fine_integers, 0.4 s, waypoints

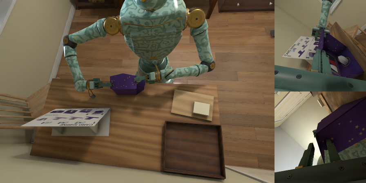R 412 -287 137, 3 100 0, -41 1 -91, 32. L 389 -117 151, 10 -99 -5, -39 1 -92, 1. Base. Camera 758 -12 996, -32 -11 -94, 0 99 -12
41210,-28698,13684,-15406,3510,3058,3227,38878,-11715,15057,5276,-20720,20109,113,0,0,0

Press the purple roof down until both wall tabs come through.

41174,-28685,13708,-15404,3511,3062,3228,38878,-11715,15057,5128,-20881,20179,18,-11,-32,4
